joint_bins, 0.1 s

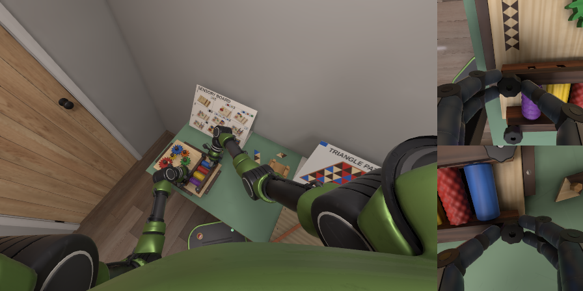R joints -13 21 51 32 -96 53, 505 -60 82, 0 -1 -100, 73 -68 1, 23, tips 0 -20 145, 12 19 146, -12 21 146. L joints -7 -11 91 32 -53 124, 421 130 81, 0 1 -100, 64 -77 -1, 22, tips 0 21 145, 12 -18 146, -12 -19 147. Torso joints 837. Base. Camera 99 -10 1025, 48 -8 -88, -16 -99 0

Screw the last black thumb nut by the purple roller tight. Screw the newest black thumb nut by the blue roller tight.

129 118 143 135 153 164 10 128 131 127 128 125 127 128 126 127 131 136 120 131 97 90 10 128 128 128 128 128 128 128 128 128 128 128 128 128
